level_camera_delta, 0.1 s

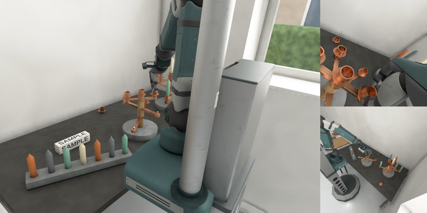R -5 353 1012, 4 100 1, -26 0 97, 16, tips 15 26 124, 15 67 126, 7 45 63. Base. Camera 1342, 3 40 92, 100 -7 0

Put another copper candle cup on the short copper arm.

R499495501500500500513t500491500i500510499m500499506 B500500500
